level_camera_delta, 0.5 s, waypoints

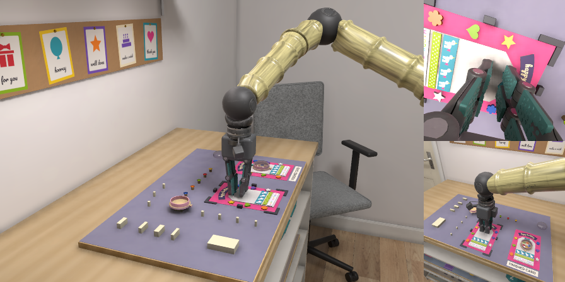R 67 456 979, 0 100 0, -93 0 36, 17. Camera 498, 0 31 95, 100 1 0

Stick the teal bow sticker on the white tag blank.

R501501499500500500500
